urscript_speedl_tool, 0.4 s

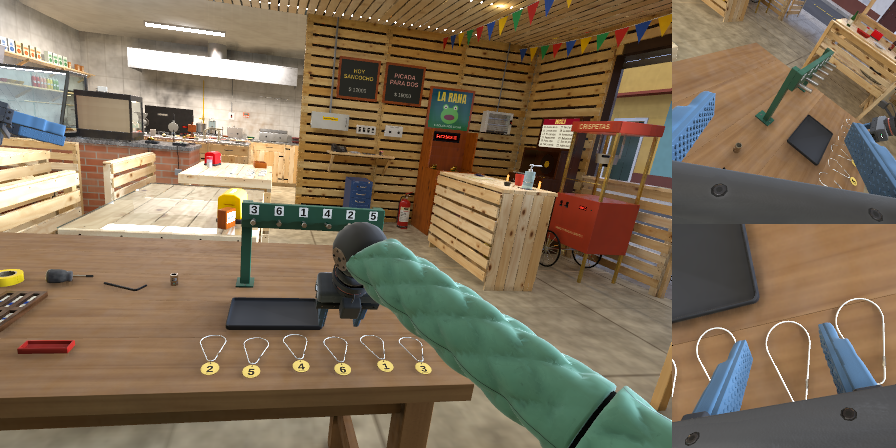R 39 354 656, -8 86 51, 99 0 15, 57. L -547 59 755, 82 25 52, 57 -23 -79, 110. Camera 1212, 2 24 97, 100 -9 0

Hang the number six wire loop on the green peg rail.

speedl(in_tool([-0.009, -0.002, 0.036, 0.00, 0.00, 0.00]), a=5) # right
rq_move(122) # right
speedl(in_tool([0.000, 0.000, 0.000, 0.00, 0.00, 0.00]), a=5) # left
rq_move(0) # left
